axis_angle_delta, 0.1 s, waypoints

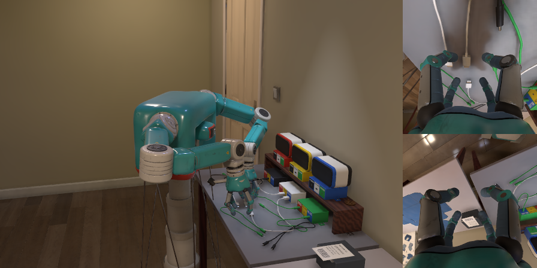R 348 -332 215, 16 2 -99, 62 78 12, 55, tips 0 -34 123, 34 0 123, 0 34 123, -34 0 123. L 288 135 53, 4 -11 -99, 40 91 -8, 60, tips 0 37 123, 37 0 123, 0 -37 123, -37 0 123. Base. Camera 570 -1514 816, -28 92 -27, 96 29 -1

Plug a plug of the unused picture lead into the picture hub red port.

right position: -0.1 0.0 0.0; rotation: -0.08 0.20 -0.98 0.3; thumb: 0.0 -0.1 0.0; index: 0.0 0.0 0.0; middle: 0.0 0.0 0.0; ring: 0.0 0.0 0.0
left position: -0.9 0.4 -2.9; rotation: 0.44 -0.17 0.88 0.4; gripper: 4.9; thumb: 0.0 -0.5 0.0; index: -0.5 0.0 0.0; middle: 0.0 0.5 0.0; ring: 0.5 0.0 0.0
base: -0.1 0.0 0.0
